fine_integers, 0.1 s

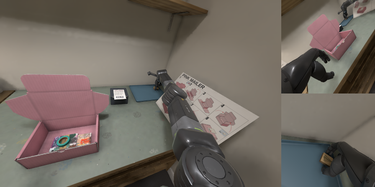R 502 -830 20, 3 -6 -100, 42 -91 6, 53, tips 15 14 124, 24 81 125, 7 81 125, -10 40 66, -21 39 60. L 433 142 117, 18 -27 -95, -51 80 -32, 40, tips 15 -20 125, 21 -75 125, 5 -75 125, -9 -38 58, -21 -38 54. Base. Head -50 26. Camera 153 -71 458, 47 -69 -55, -76 -64 15
50239,-82996,2037,30081,6559,229,5251,1473,1370,12404,2389,8123,12525,663,8118,12504,-980,4013,6584,-2147,3939,5972,43308,14178,11746,-8477,28843,-4750,3988,1487,-1996,12459,2074,-7501,12531,458,-7466,12539,-925,-3772,5825,-2086,-3752,5411,0,0,0,-8805,4587

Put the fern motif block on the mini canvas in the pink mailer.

50278,-83078,1818,30035,6549,197,4262,1469,1814,12412,2389,7636,12524,663,7627,12504,-984,4006,6576,-2177,3958,5925,43315,14168,11772,-8475,28834,-4763,3990,1509,-1928,12480,2071,-7507,12529,461,-7465,12535,-950,-3801,5815,-2045,-3750,5412,3,0,-2,-8801,4587
